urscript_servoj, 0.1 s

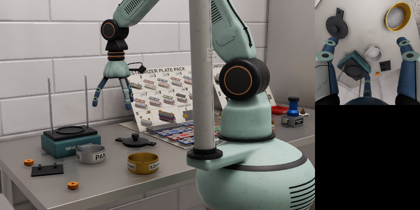R joints -23 18 109 -2 50 -89, 415 172 201, -2 -1 -100, -40 92 0, 142, tips 0 -82 147, 71 41 147, -71 41 147. Torso joints 317. Base. Camera -744 850 460, 79 -58 -20, -59 -81 0
servoj([-0.3988, 0.3108, 1.9002, -0.0432, 0.8804, -1.5531])
rq_move(0)
set_thumb([0.000, -0.082, 0.147])
set_index([0.071, 0.041, 0.147])
set_middle([-0.071, 0.041, 0.147])
set_torso([0.317])
set_base([0.000, 0.000, 0.0000])

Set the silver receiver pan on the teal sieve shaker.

servoj([-0.4608, 0.4286, 1.8256, -0.0447, 0.8319, -1.5324])
